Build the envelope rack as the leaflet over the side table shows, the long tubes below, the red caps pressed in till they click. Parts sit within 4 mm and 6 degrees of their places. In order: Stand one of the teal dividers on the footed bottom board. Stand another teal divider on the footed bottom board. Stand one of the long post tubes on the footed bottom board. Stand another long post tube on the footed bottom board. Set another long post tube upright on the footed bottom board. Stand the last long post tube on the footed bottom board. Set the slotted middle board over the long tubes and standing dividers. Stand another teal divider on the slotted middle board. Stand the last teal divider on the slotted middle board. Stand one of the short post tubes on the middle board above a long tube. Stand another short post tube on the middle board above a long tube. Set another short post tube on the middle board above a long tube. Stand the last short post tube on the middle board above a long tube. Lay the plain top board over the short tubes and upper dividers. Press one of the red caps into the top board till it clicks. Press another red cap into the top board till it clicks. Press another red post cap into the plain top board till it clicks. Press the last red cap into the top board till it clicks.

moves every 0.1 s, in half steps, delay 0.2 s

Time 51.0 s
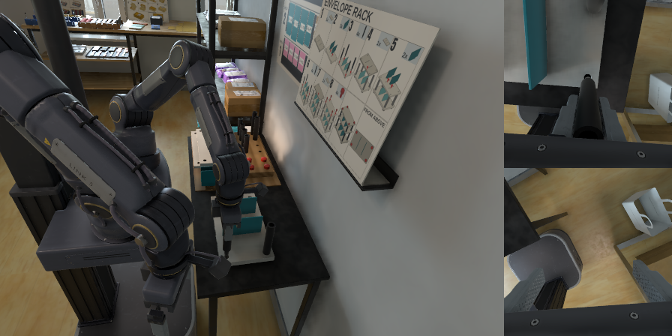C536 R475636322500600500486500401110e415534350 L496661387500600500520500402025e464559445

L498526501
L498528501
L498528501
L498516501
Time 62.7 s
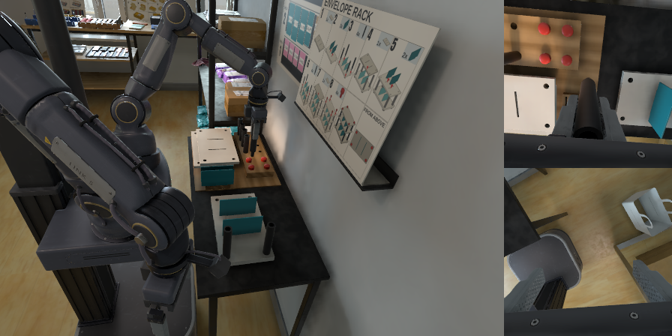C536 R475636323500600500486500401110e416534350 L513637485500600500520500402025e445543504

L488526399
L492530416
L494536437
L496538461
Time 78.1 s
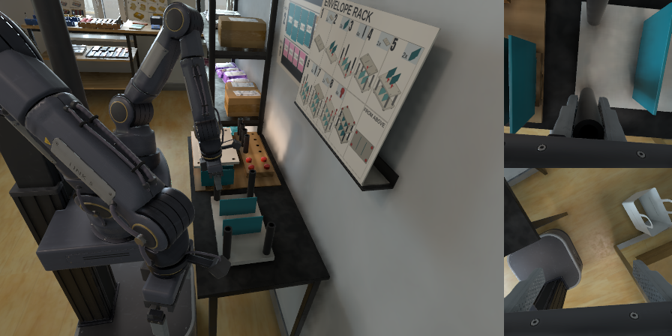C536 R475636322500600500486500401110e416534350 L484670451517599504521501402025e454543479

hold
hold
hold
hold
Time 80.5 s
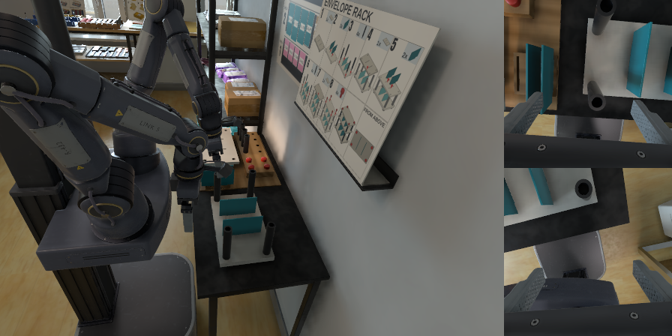C536 R471640390499600502506502400110e426534347 L483649456516599503520499402110e436536495

R493506616504490499500 L467506607497506505500
R493506614502490499500 L469512607497506505500
R493506614503490501500 L469516605497506505500
R494508611504490501500 L470518602499508504500
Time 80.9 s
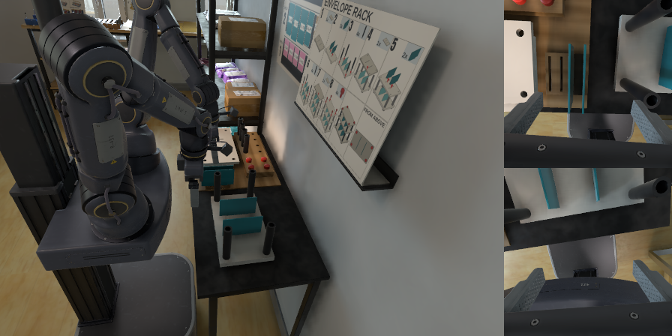C536 R470642417499600503515503401110e452534360 L476650479513599500515498401110e421535506

R492508612504490501500 L469520605499508504500
R491506610502490499500 L470518604499508504500
R492506612502490499500 L469520607497506505500
R494506607502492499500 L470520602497506505500
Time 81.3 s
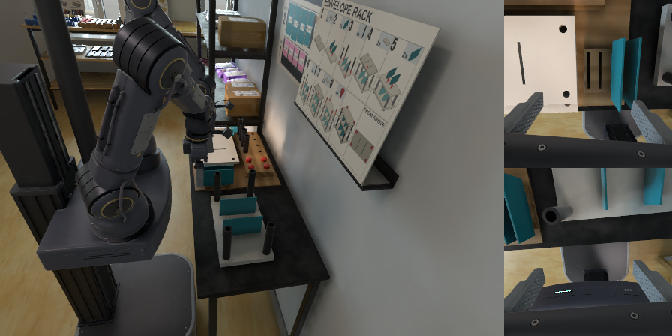C536 R469644438498600505521505402110e463537374 L471654498510599497511496401110e416536508

R494510607504492501500 L469520600499508504500
R492518606504490501500 L470518602499508504500
R493526603502490499500 L470518602499508504500
R493532603502490499500 L470520602499508504500
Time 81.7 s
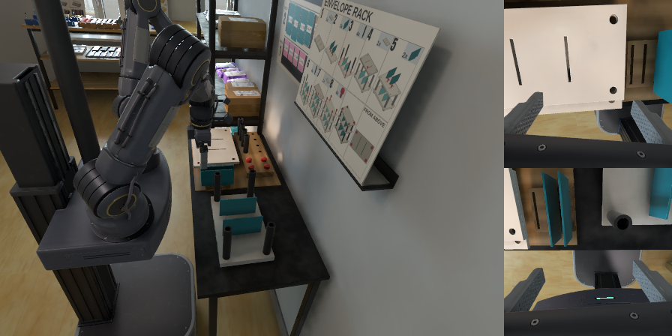C536 R467646465497600506528506404110e470545399 L464659524506600494505494400110e416539514

R493538601504492499500 L468520603497508505500
R493544597504492499500 L471520598497506505500e509532548
R495548596503490501500 L474524588499506504500
R494550592503492501500 L478528574
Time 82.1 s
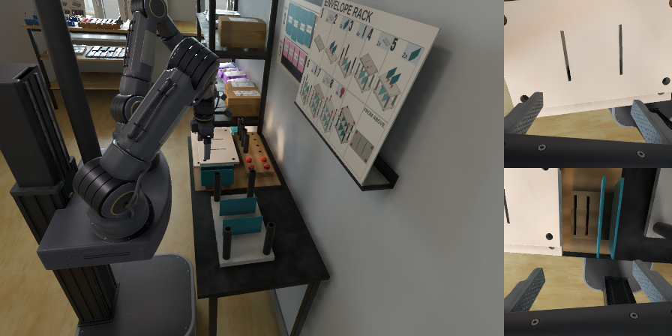C536 R466653485497600506534507406110e471553415 L459663544503600492501492400110e418543521

R495552582504492499500 L486528553501502502500
R496550564504494499500 L491522530
R498542540502496499500 L495512512
R499532517e504534520
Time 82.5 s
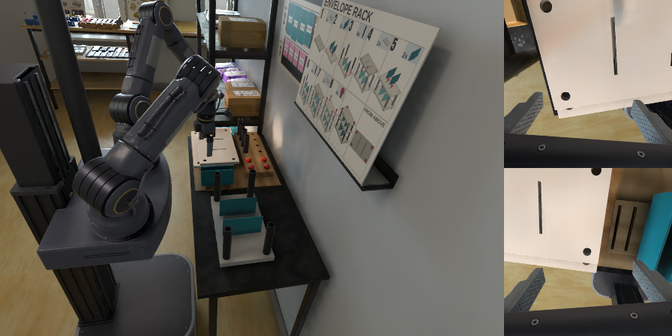C536 R465665507496600507541508409110e470570435 L454670561500600491498491400110e421551531

R499518503 L499498498
hold
hold
hold
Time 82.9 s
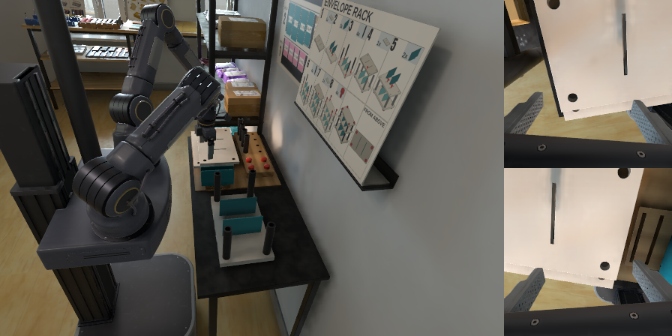C536 R465671511496600507541508409110e470575438 L454671562500600491498491400110e421551531

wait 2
R499496496 L501496496
L500496494
R499498496
hold
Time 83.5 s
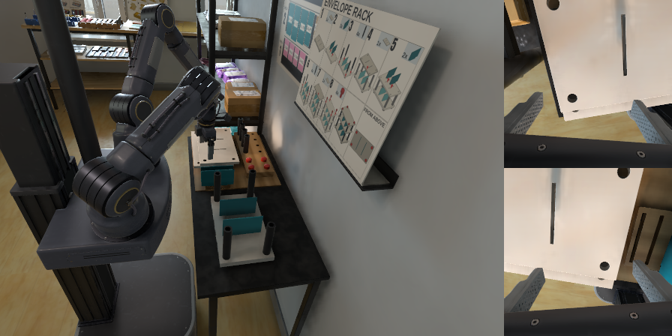C536 R465671510496600507542508409110e471574437 L454671562500600491498491400110e421551531

hold
R499508498 L497508499
R499520498 L497520499
R499530498 L497530499
R499534496 L499534498
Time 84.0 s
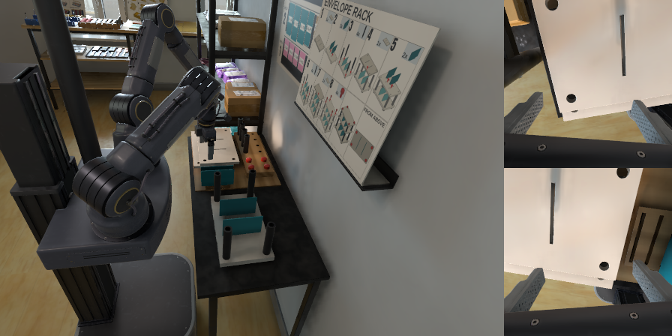C536 R465672510496600507542508409110e471575438 L454672562500600491498491400110e422552532

R497532499 L499530496
R498522501 L499522496
R496512501 L498512492
R497506503 L499506492
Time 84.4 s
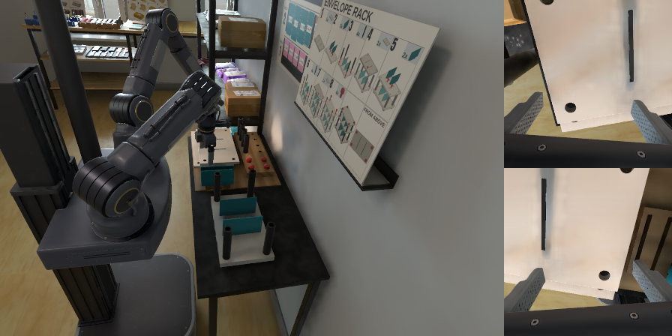C536 R465679510496600507541508409110e471579440 L454679561500600491498491400110e424556535

R497502505 L501500491
R497500505 L501498489
R496498508 L501498489
R496498508 L501498489
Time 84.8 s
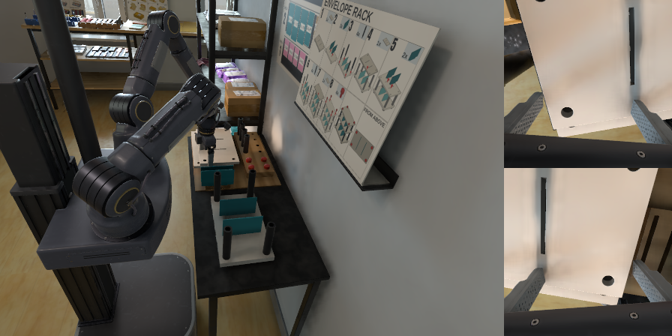C536 R465681512496600507541508409110e470580441 L454681560500600491498491400110e424556535

R496494508 L500494487
R496490508 L502490487
R496480506 L502480487
R496470506 L502472487
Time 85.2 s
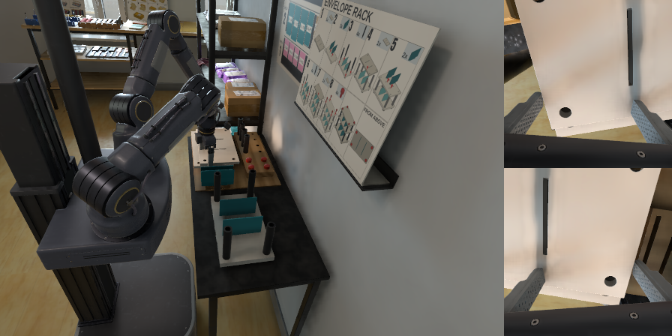C536 R465681512496600507541508409110e470580441 L454681560500600492499492400110e424555535

R496464506502498499500 L500466487
R496464508 L502466487
R497476505 L502478487
hold
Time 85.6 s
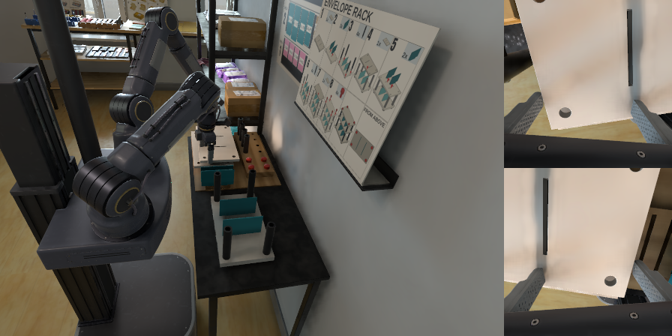C536 R465675512496600507541508409110e470577440 L454675560500600493499493400110e422552532

hold
R496494508
R496492506 L502494487
R497480503 L503482484
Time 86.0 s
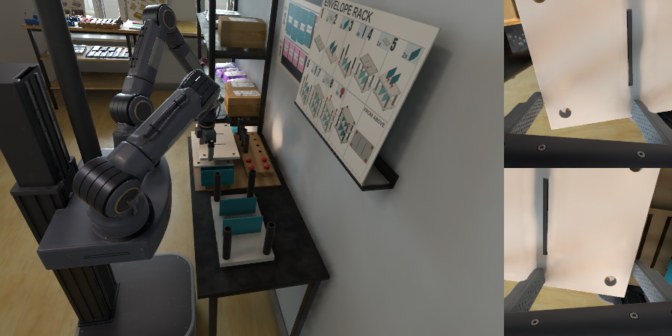C536 R465674512496600507541508409110e470577439 L454674560499600493499493400110e422551531

R499464498 L504466480
R499442492 L506446473
R501428485 L508432466
R507424470 L512426452
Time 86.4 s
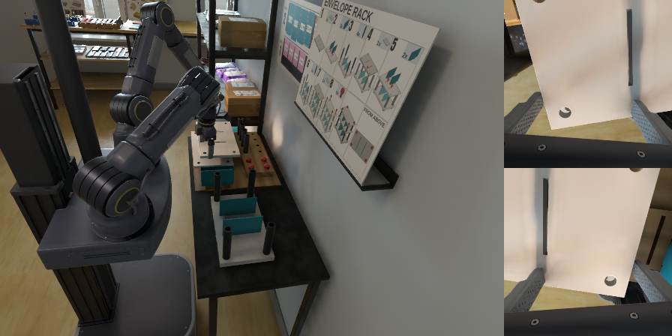C536 R465668510496600507541508409110e470572437 L455667558499600493499493400110e420548527

R512424454e513446443 L516426434
R514432439e518446433 L520434418
R517438427e516446426 L523440409
R519446420e512448420 L525450402
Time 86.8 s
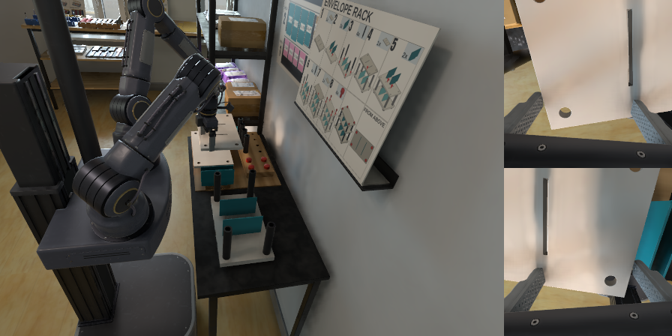C536 R467655502496600507541508409110e471564429 L457655550500600493499493400110e415541520

R520456418 L524458400
R521466415 L526470397
R522476413 L526478393
R524484410 L526488391
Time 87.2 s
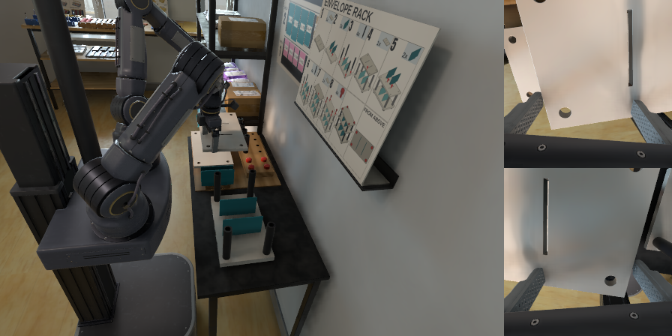C536 R473645482496600507541508409110e475551408 L462645530500600493500493400110e408535509

R524490410 L526494391
R524494410 L528496392
R522494411 L528496392
R522496411e491484421 L526498393
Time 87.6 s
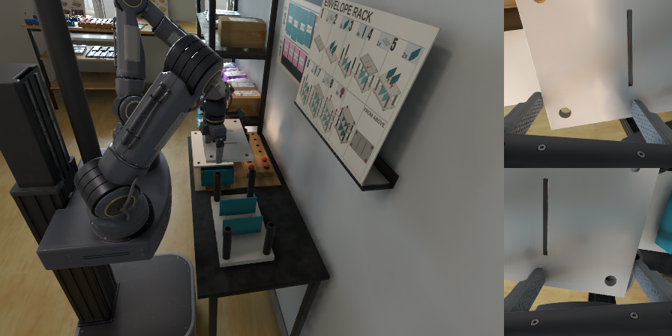C536 R478644464496600507541508409110e475546394 L467643512499600493500493400110e407535508

R524496410e487486420 L526498391
R524496412e480488425 L526498393
R522494413e475488428 L527496395
R522494411 L528496392
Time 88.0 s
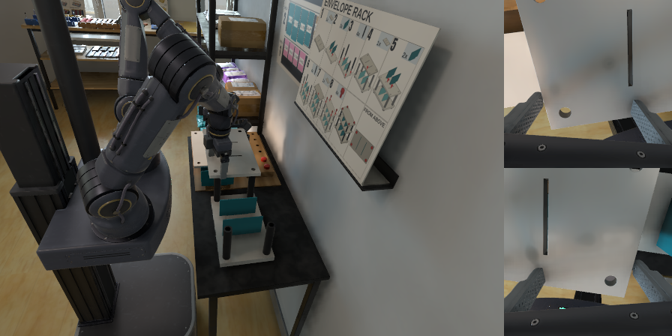C536 R484644441496600507541508409110e471542374 L473643489499600493500493400110e415536508

R524496410 L528496392
R524496412 L529498394
R522496413 L527498395
R522498413 L526498393497504497500e572514477
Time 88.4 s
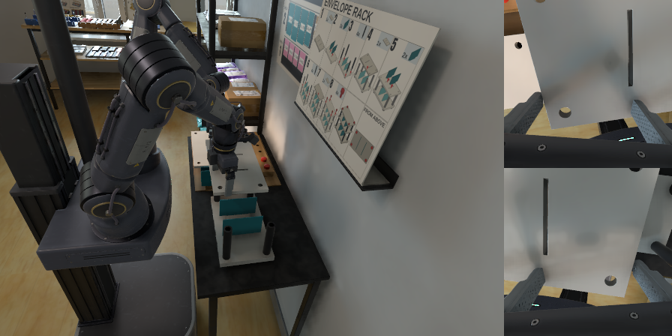C536 R489644423496600507541508409110e466540363 L478643471499600493500493400110e424537508

R521500415 L526500397
R520506431 L524506410
R514514445 L518514427
R508516466 L512516446
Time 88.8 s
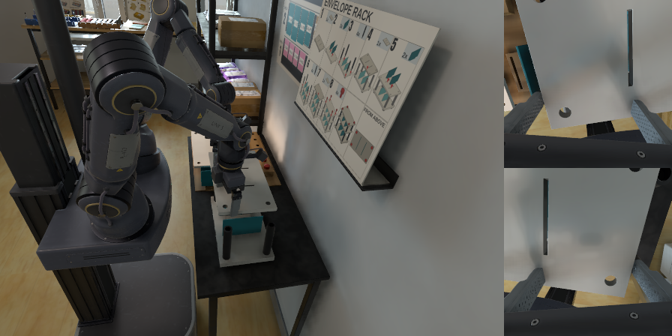C536 R494645402496600507541508409110e456538351 L484644450499600493499493400110e441540501

R504514480 L509514462
L505506477
R497500505
L501496489
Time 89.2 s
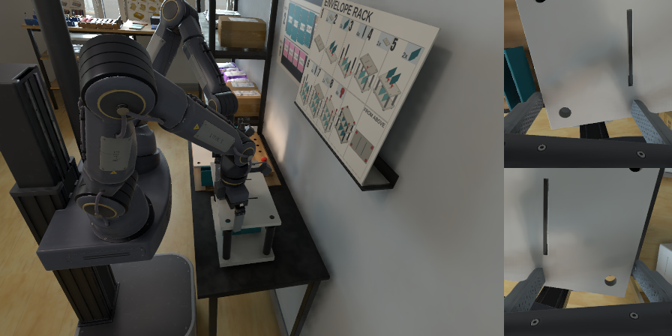C536 R496648395496600507541508409110e456538350 L486648443499600493499493400110e448542496

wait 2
R497502509 L503502491
R497506511 L503506491
R497510511 L501510491
R497512511504498499500 L501510491
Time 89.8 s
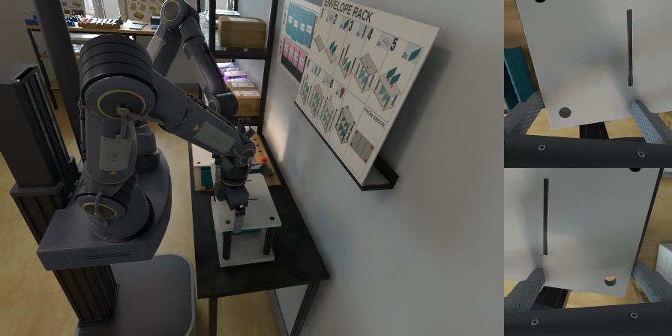C536 R496649395496600506541507409110e457539350 L486649443499600492499492400110e448542496

R497510509 L501510489
R497508509 L501508489
R497504509 L501504489
R497502509 L501502491
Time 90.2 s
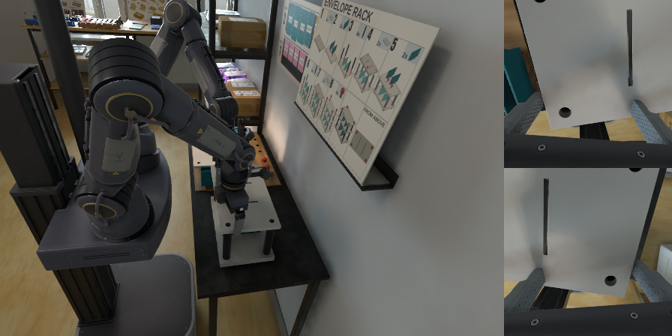C536 R496651395496600507541508409110e458539350 L486651443499600493499493400110e450543496

hold
hold
R497498505 L500496494
R498498501 L499494498
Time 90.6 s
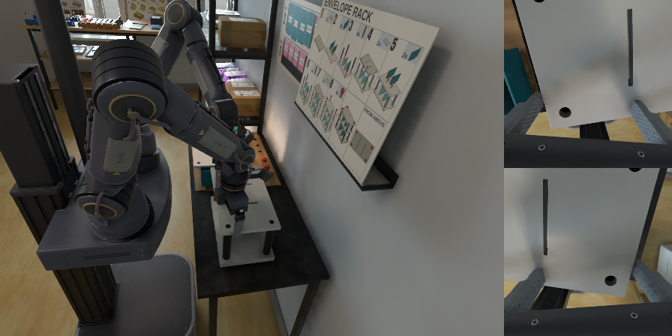C536 R496652395496600507540507409110e459540350 L486653443499600493499493400110e450543495

R497496497 L501494502
R498494494 L498492507
R499486490 L497486509
R501476489 L495476510
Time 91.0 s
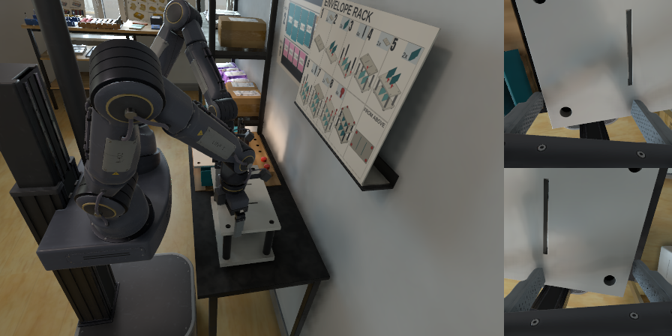C536 R496652394496600508541509409110e458539350 L486652444500600492498492400110e449543496

R499458492 L497458509
R498450494 L498448507
R499464498 L497464503
hold
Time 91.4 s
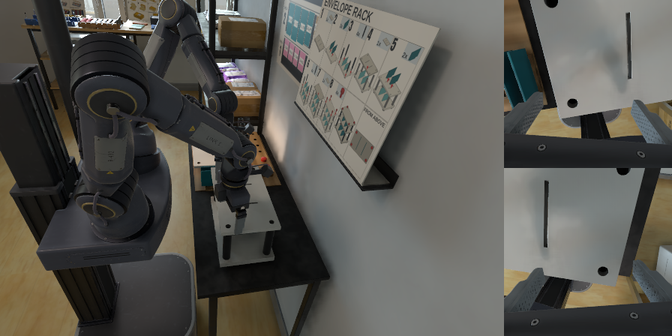C536 R497645393496600508542509409110e454538349 L486645445500600491498491400110e445541498

hold
hold
hold
hold
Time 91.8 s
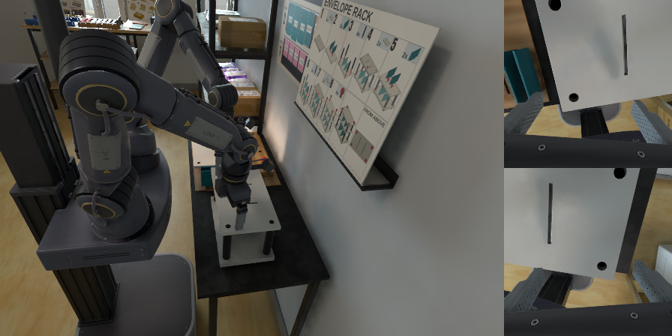C536 R497643393496600508542509409110e450537349 L486642446500600491498491400110e442540499

L496500501
R496500501 L497500503
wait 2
R498498501
hold
R495498491500502500500 L494500508500498500460
R490496474497506499500 L489502525502496499460
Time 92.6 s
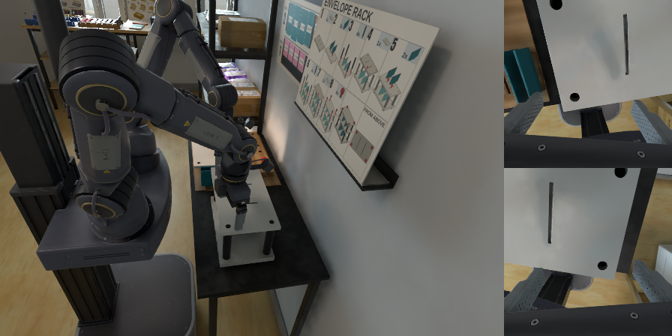C536 R497643393496600508542509409110e450537349 L485643446500600491498491400110e442540499

R482494449497512499500 L481504546504492501460
R474492424497518499500 L473506567504488501460
R468490407497522499500 L468510582506484500460
R466488402496524499500 L466510589506482500460
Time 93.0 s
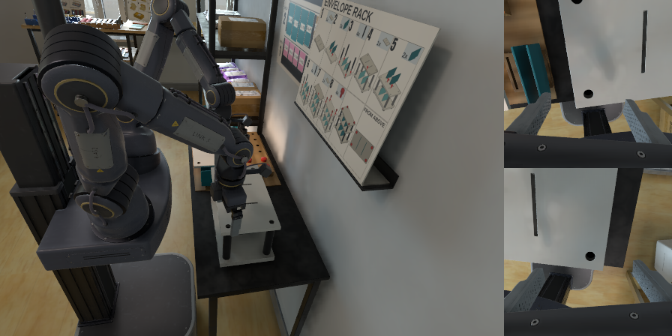C536 R494642382497600507534507406110e441535348 L482644455500600494504494400076e436538502

R468488399496524501500 L466512589506482500460
R467488397496524501500 L466518584506484500467
R465490398496524499500 L473532567506488500500
R466490400494524500500 L483552545504492501500
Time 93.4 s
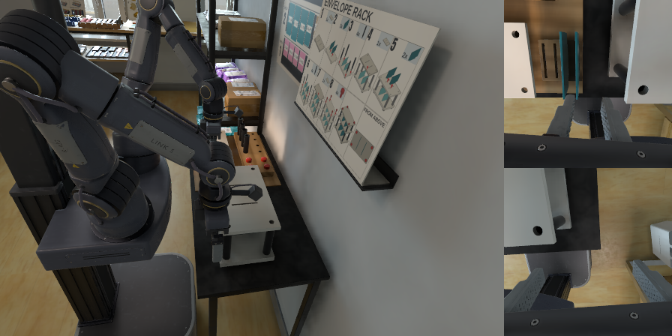C536 R487639361499600505517505402110e426533350 L475647474501600498516498401018e425536506

R467490397494524500500 L489564525
R469490398496524499500 L496566508
R469490403496522499500 L498558501500498500500e558524504
R472490414496520501500 L498542501e543520503
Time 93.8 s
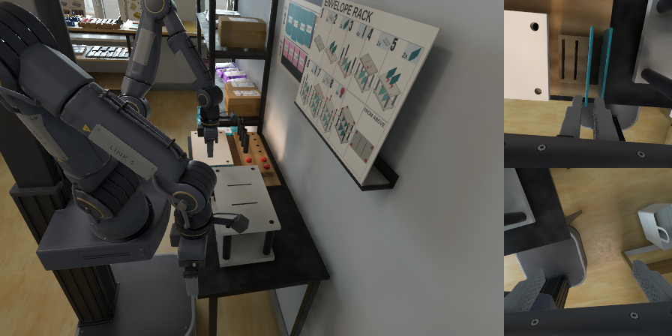C536 R480637339500600503499503400110e419532354 L473660480500600500520500402014e433539507

R476492432496516501500 L498524501e525512500
R483494453496510499500 Le510504499
R491496471497506499500 L498500501
hold
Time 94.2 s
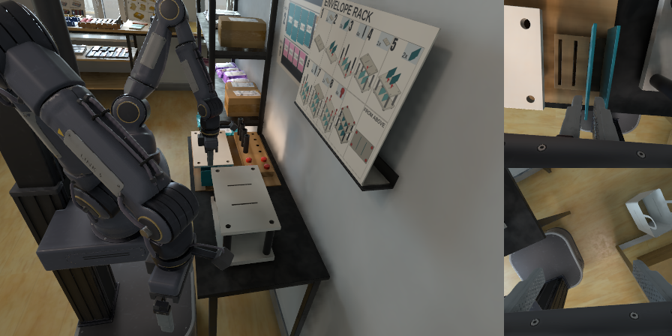C536 R475636325500600501488501401110e419532355 L473666480500600500521500402014e439542508

R497500499
hold
hold
L500514500
L504532501
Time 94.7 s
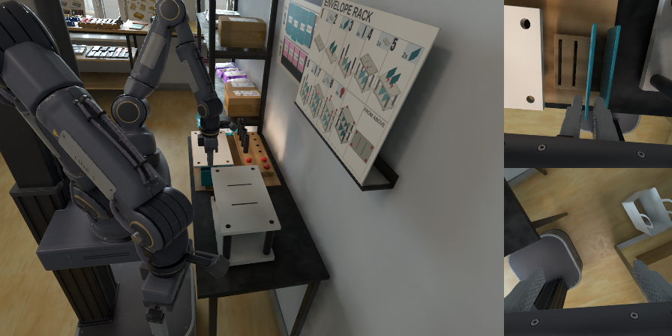C536 R474636323500600500486500401110e419532355 L473666480500600500521500402014e439542508

L507548502
L507558502
L505560503
L505556503
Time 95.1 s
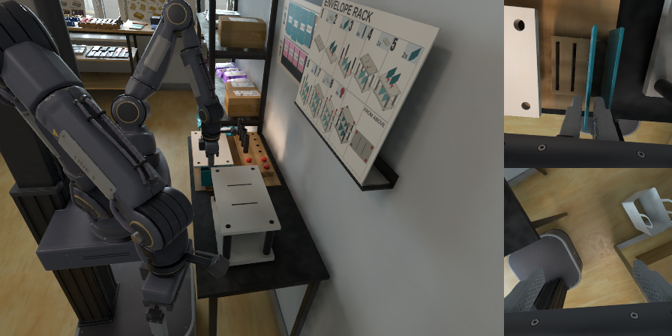C536 R474636323500600500486500401110e419532355 L474674480500600500521500402014e450547506

L504542501
L502528499
L500514500
hold
